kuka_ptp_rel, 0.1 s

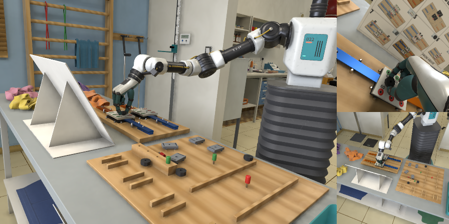R joints 24 56 59 47 -56 5, 455 -706 61, 0 0 -100, 87 -50 0, 9, tips 11 31 125, 20 65 126, 6 45 69, -10 42 62, -22 40 56. Torso joints 332. Base. Camera 1320 -193 315, -91 -33 -24, -36 93 7

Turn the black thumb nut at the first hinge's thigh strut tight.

GRIP(0.0)
SET_thumb({thumb_x 1.4, thumb_y 0.6, thumb_z 0.2})
